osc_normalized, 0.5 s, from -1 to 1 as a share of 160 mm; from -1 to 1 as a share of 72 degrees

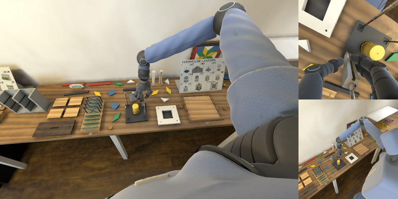R 740 -256 117, 1 5 -100, -9 99 5, 24, tips 0 -26 176, 15 15 177, -15 27 178. Base. Camera 128 -38 884, 58 -26 -77, -40 -91 0

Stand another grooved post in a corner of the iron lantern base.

[0.003, 0.002, 0.071, 0.000, 0.000, 0.000, 0.40, 0.000, -0.012, -0.002, 0.000, 0.040, 0.003, 0.000, -0.002, 0.001, 0.000, 0.000, 0.000]
